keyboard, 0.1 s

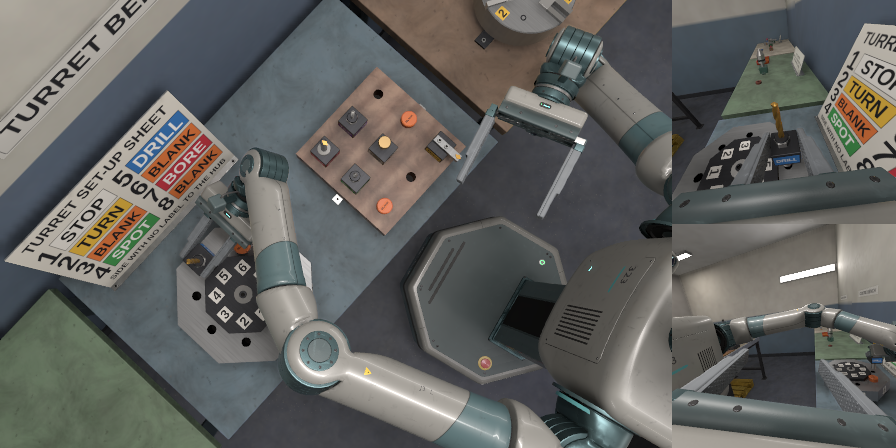R 279 849 106, -46 7 -89, -84 30 46, 128. L -271 1052 -7, -58 52 -62, -73 0 68, 48. Camera 1221, 1 100 6, 100 -1 0

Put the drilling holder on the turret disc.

L> a1 f2 w1 x10
